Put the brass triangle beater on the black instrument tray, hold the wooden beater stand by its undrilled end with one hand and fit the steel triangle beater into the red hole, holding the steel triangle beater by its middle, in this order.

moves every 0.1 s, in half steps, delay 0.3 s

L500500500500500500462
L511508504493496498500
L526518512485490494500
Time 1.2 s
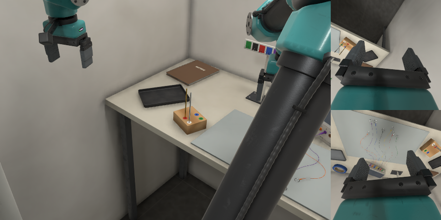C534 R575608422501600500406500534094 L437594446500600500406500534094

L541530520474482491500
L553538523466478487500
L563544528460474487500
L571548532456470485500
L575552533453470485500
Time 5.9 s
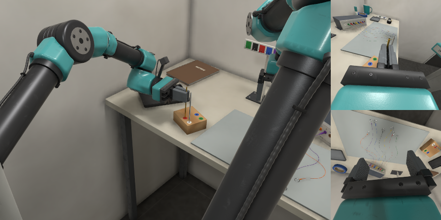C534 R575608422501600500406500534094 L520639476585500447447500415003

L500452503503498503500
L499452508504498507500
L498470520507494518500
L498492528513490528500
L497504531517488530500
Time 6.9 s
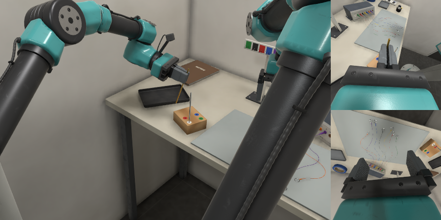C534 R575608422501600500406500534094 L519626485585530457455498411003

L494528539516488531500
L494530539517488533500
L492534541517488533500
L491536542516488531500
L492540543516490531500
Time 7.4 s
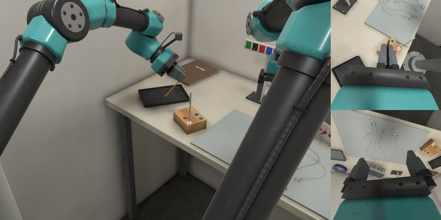C534 R575608422501600500406500534094 L517632495575560473466500406003

L493542545517490533500
L491546545516488531500
L489544546516488531500
L490546547517488533500
L490546547517488533500
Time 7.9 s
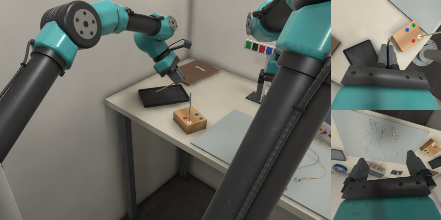C534 R575608422501600500406500534094 L514642507555583490474506404003

L489548546517488533500
L489548546517488533500
L489552543516490531500
L490552535515490530500
L493550519512492524500
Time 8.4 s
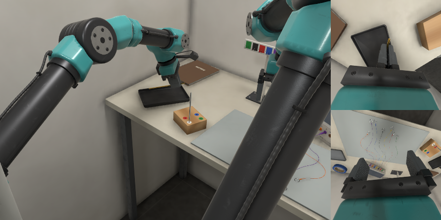C534 R575608422501600500406500534094 L511654520529595509482514403003

L497538505507496515500
L498522501504498507500
hold
hold
hold
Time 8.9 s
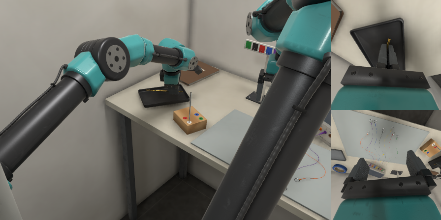C534 R575608422501600500406500534094 L509666526508598520485521403003

L500502500
L500506500
L498510501
L498510501
L500510500
L500512500
L500512500
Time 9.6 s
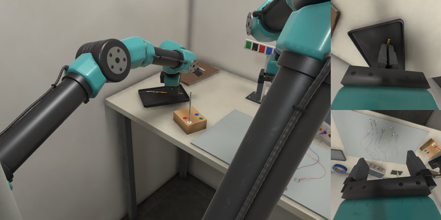C534 R575608422501600500406500534094 L509668526507598520485521403003

L500510500
L500512500
L500512500
L500500500
hold
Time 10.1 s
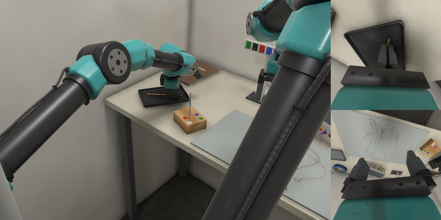C534 R575608422501600500406500534094 L509671526507598520485521403003

hold
hold
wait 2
L500498500500500500512
hold
hold
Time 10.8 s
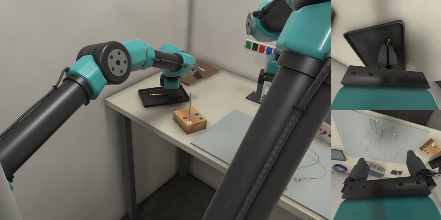C534 R575608422501600500406500534094 L509671526507598520485521403003

hold
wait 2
R489510509495508510462 L500484497500500500540
R478522521490518519500 L499466496502502499540
R467534533485528529500 L501448492506518498540
R460538539480534535500 L503442485513538497540
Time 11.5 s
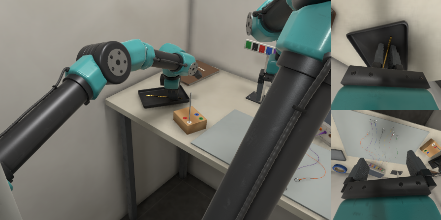C534 R575608422501600500406500534094 L509670526507598520485521403015

R455544546477536541500 L507454484519558495540
R453546550478538542500 L510474481523570493540
R453546550478540542500 L510488481525572492539
R456542547478540542500 L510490481525570492500
R458540546480536541500 L509496482522566492500
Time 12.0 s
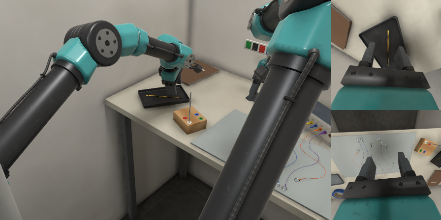C534 R566617431471595489421483559056 L510658524516595526461530413055

R464534541483532535500 L507498484519560495500
R465532540483530533500 L506498485519556495500
R468532540483530533500 L507498484519554495500
R468532540483530533500 L506500485517554496500
R470530539485530531500 L507498484517554496500
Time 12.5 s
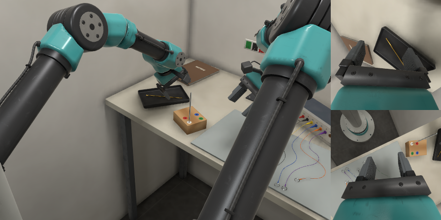C534 R554628444434575488455474585056 L513656518540587528422549461094

R468532540483532533500 L507500484518556493500
R468532543483532533500 L507500484519560495500
R466534547483534535500 L506500479522564495500
R465538548480536538500 L506498476523568493500
R470532541483532533500 L506500476523572493500
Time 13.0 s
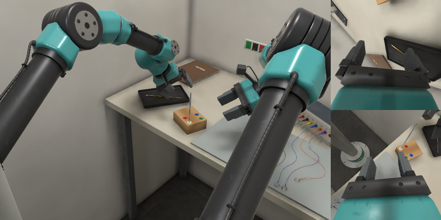C534 R545637455413550501489481598056 L515656514557580518418555514094

R480522530488522523500 L505500475523574493500
R490512516493514514500 L503500476525576492500
R495506507498508507500 L503500476525574492500
L502500475525574492500
R500502503498500501500 L502502475525576492500
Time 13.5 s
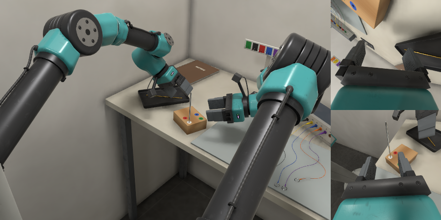C534 R536645466405524521521498598056 L516655508566575494451549572094

L503502476525574492500
L503502476526574494500
L499502477526574494500
L499502477525574492500
L500502479525574492500
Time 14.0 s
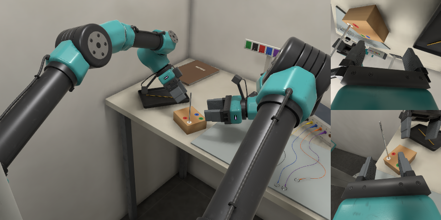C534 R536646468405521523524501597056 L517655501557575466517529594094

L500502479525572495500
L500502484520558496500
L501502489513538497500
L499502496506520498500
L500500497504510499500
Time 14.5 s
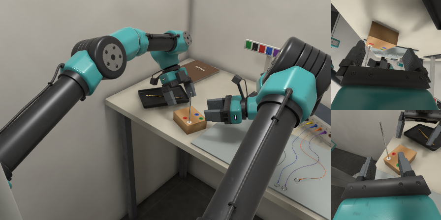C534 R536646468405521523524500597056 L517656495533582453577506564094

hold
L502500499500502500500
hold
L500500500
hold
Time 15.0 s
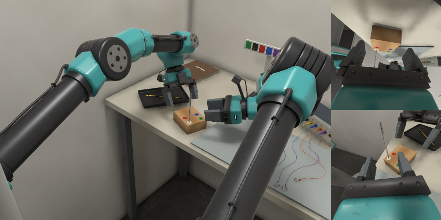C534 R536646468405521523524500597056 L517656493525585454588500547094

hold
L503512495
L507526486
L512538480
L513542478
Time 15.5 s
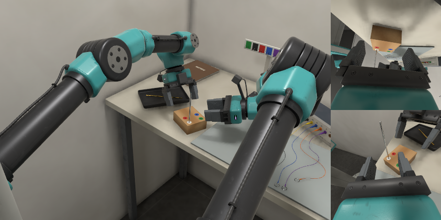C534 R536646468405521523524500597056 L517656493525585453588500547094

L510536481
L504520489500502500500
L502510496
L500506497
hold
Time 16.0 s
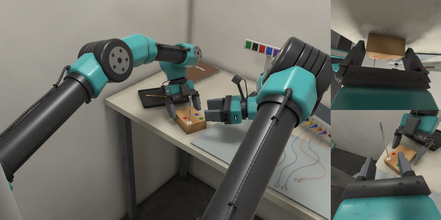C534 R536646468405521523524500597056 L520666488524585453589500547094

L500500500
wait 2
R488504502500500500474 L500500500500500500476
R474508506
R457512511
R446516514500502497500
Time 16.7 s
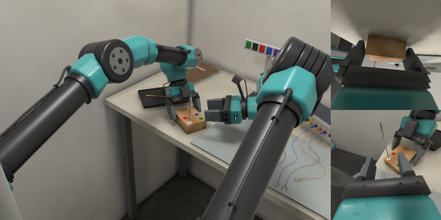C534 R536646468405521523524500597056 L520667488524585453589500546094

R442518515
R449516514
R462512511
R478504505
R491502502
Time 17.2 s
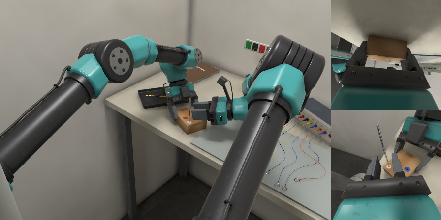C534 R524650471405522524525500597030 L520667488524585453589500546080

R496502501
R498502501
hold
hold
R498500501500502500470
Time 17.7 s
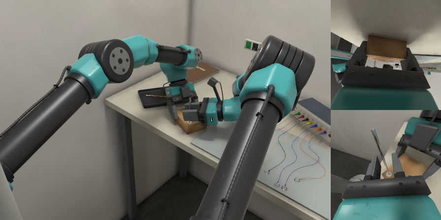C534 R518652472405522524525500597030 L520667488524585453589500546080

hold
hold
hold
hold
hold
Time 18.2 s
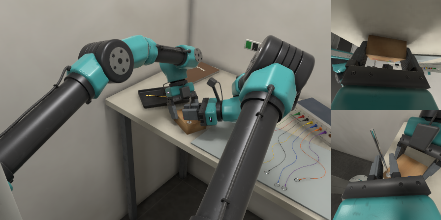C534 R518652472406522525526500597014 L520667488524585453589500546080

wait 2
R500494500
R500486500
R498478501
R500472500
R500468500
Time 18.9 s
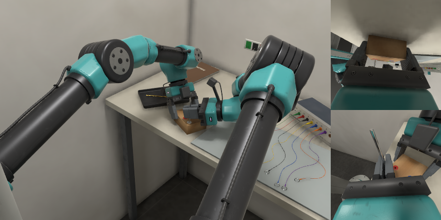C534 R518651472406522525526500597003 L520667488524585453589500546080

R500468500
R500476500
R500484500
hold
R500498500
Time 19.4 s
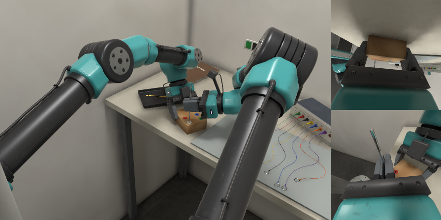C534 R517644473406522525526500597003 L520667488524585453589500546080

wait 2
R500500503
R498500507
R495502510
R495502510
R495500510
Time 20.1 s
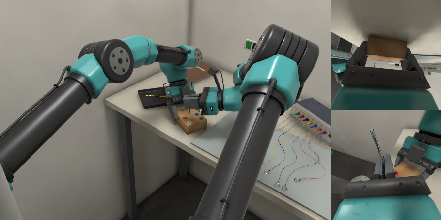C534 R518641473406522525526500597003 L520667488524585453589500546080

R495498510
R495500510
R495500510
R495500510
R495500510
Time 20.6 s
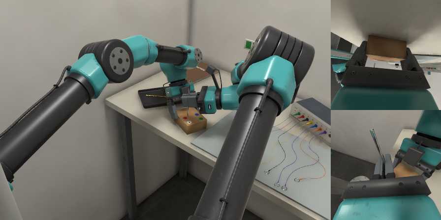C534 R516642475406522525525500597003 L520667488524585453589500546080

R495504510
R496506508
R497508505
R498508504
R500510503
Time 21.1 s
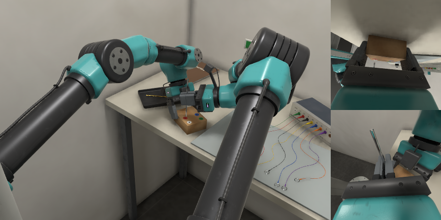C534 R515642478406522525525500597003 L520667488524585453589500546080

R500510500
R502512499
R500512500
R500512500
R500512500
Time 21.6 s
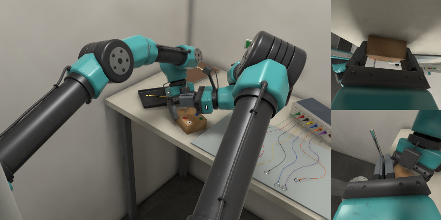C534 R514644479406522525526500597003 L520667488524585453589500546080

R500512500
R500510500
R500510500
R500510500
R500512500
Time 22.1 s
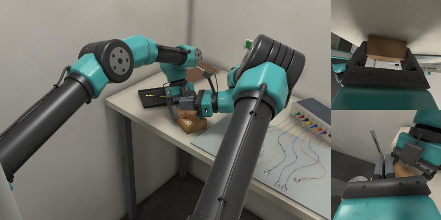C534 R514648479406522525526500597003 L520667488524585453589500546080

R500512500
R500512500
R500510500
R500508500
R500500500
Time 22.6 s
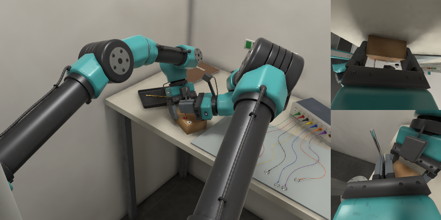C534 R515651479406522525526500597003 L520667488524585453589500546080

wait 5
R500500500500500500517
hold
hold
hold
hold
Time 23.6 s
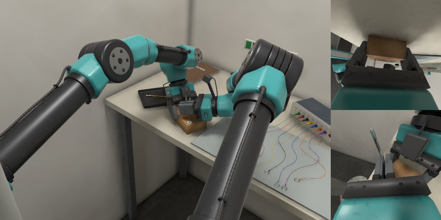C534 R515652479406522525526500597003 L520667488524585453589500546080

hold
R510496497500500500540 L500500500500500500514
R526492494
R549484487
R568476482 L498498501
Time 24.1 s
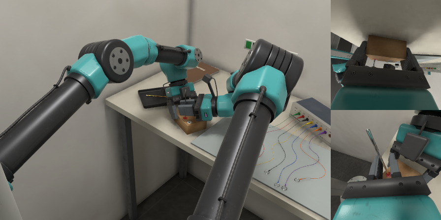C534 R515652479406522525526500597020 L520667488524585453589500546080

R575462481 L496486508
R575452481 L491468518
R568448482 L486440527
R560450484 L485416531
R545462488 L487402524
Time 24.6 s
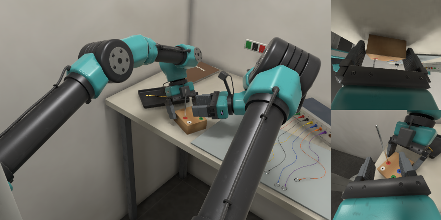C534 R529646475406522525526500597060 L519666488524585453589500546094

R526478494 L492406515
R513488497 L495426510
L497454505
L500478503
hold
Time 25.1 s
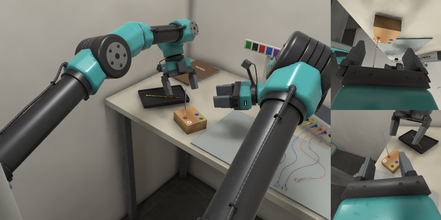C534 R543635471406522525526500597060 L516643495524585453589500546094

L500502500
hold
hold
hold
hold
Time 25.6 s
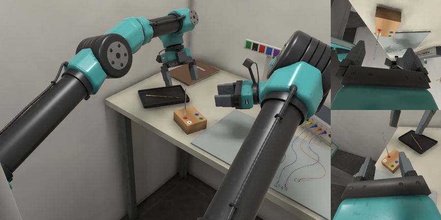C534 R544634471406522525526500597060 L516637496524585453589500546094

hold
hold
hold
hold
hold
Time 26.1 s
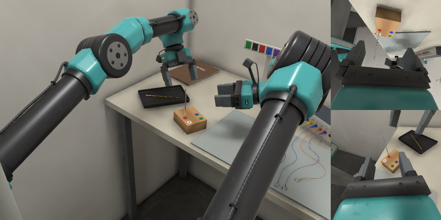C534 R543634471406522525526500597060 L516637496524585453589500546094

hold
